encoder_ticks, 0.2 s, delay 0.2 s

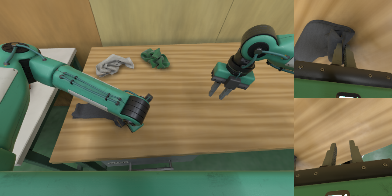R joints 99 65 -92 128 -81 88 -99, 445 -270 950, 0 8 -100, -32 -94 -8, 30. L joints 88 21 -108 131 64 -100 61, 406 90 819, 33 27 -90, -70 -57 -43, 7. Torso joints 552. Base. Head 0 52. Camera 129 -2 1335, 61 0 -79, 0 -100 0
3179,2789,997,3499,1127,3051,921,30,3049,2288,824,3540,2775,909,2744,7,552,0,0,2048,2047,2640

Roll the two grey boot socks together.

3176,2789,995,3500,1123,3048,922,30,3058,2265,795,3537,2759,895,2768,6,555,0,0,2048,2046,2640
